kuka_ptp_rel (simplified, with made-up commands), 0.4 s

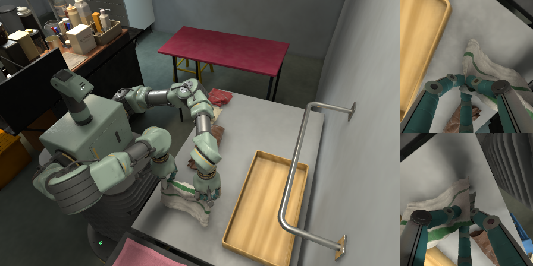R joints 130 15 -111 116 -80 80 124, 366 -23 931, 0 0 -100, -50 87 0, 5, tips 0 -18 144, 3 -2 147, -10 1 146. L joints 115 4 -106 71 -94 103 -89, 534 -22 931, 0 0 -100, -50 -87 0, 4, tips 0 8 146, 8 -6 147, -11 -7 146. Torso joints 208. Base. Camera 735 -446 1769, -31 61 -73, 91 41 -4

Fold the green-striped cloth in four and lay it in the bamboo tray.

R: GRIP(6.4)
L: GRIP(0.0)
